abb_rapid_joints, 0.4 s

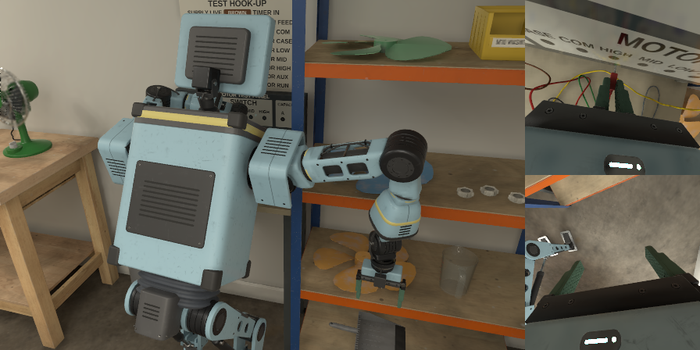R joints 50 116 -96 125 -126 18 -146, 103 -545 713, 0 -1 -100, 0 -100 1, 110. L joints 133 24 -107 101 71 -73 87, 592 90 932, 48 4 -87, 9 -100 0, 11. Torso joints 378. Base. Camera -915 -597 1611, 83 34 -44, 37 -93 -3
T_ROB_R: MoveAbsJ [49.6,115.8,-96.4,125.2,-125.6,18.5,-146.3], vmax, fine, tool0;
T_ROB_R: g_MoveTo 110.0;
T_ROB_L: MoveAbsJ [133.0,23.9,-106.7,100.6,70.9,-73.4,86.7], vmax, fine, tool0;
T_ROB_L: g_MoveTo 10.7;
Set_torso [378.5];
Set_base [0.0,0.0,0.0];

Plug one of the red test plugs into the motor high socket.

T_ROB_L: MoveAbsJ [133.3,24.7,-106.1,100.3,72.5,-73.6,85.1], vmax, fine, tool0;
T_ROB_L: g_MoveTo 0.0;
Set_base [0.1,0.0,0.0];
